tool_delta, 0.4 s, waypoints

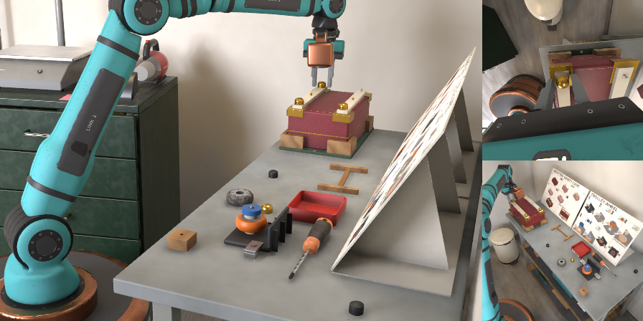R 238 397 1824, 0 100 0, 97 0 -23, 32. Camera 1329, 0 33 94, 100 -1 0

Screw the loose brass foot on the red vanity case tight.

R500500500500500386500
